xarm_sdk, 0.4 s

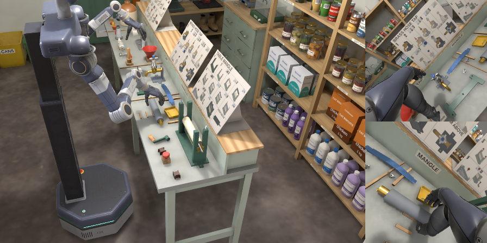R 448 -3 87, -1 -1 -100, 100 0 -1, 60, tips 15 9 125, 21 84 126, 4 84 126, -12 85 122, -27 87 110. L 431 438 318, 0 0 -100, -97 26 0, 96, tips 15 12 123, 21 -106 124, 4 -106 125, -13 -107 122, -28 -104 102. Base. Camera 102 -1661 1243, 24 76 -61, 96 -29 2
right.set_servo_cartesian([448.2, -3.0, 87.5, -179.7, 0.5, 90.2])
right.set_gripper_position(528)
right.move_thumb(15.4, 9.1, 124.6)
right.move_index(20.5, 83.6, 125.5)
right.move_middle(3.7, 83.9, 125.7)
right.move_ring(-12.5, 84.9, 121.7)
right.move_little(-27.4, 87.1, 109.6)
left.set_servo_cartesian([431.4, 438.4, 318.3, -179.8, 0.0, -105.1])
left.set_gripper_position(850)
left.move_thumb(15.1, 12.0, 123.1)
left.move_index(21.1, -105.7, 124.2)
left.move_middle(4.0, -106.2, 125.3)
left.move_ring(-12.5, -106.9, 121.5)
left.move_little(-28.1, -104.4, 102.2)
base.move(0.0, 0.0, 0.0)

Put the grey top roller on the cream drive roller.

right.set_servo_cartesian([460.4, 6.5, 79.5, -180.1, -0.1, 90.2])
right.set_gripper_position(526)
right.move_thumb(15.5, 8.9, 124.6)
right.move_index(20.5, 83.8, 125.5)
right.move_middle(3.8, 84.0, 125.8)
right.move_ring(-12.5, 85.3, 121.6)
right.move_little(-27.3, 86.5, 109.6)
left.set_servo_cartesian([431.3, 438.0, 318.7, -179.9, 0.1, -105.2])
base.move(0.0, 0.1, 0.0)
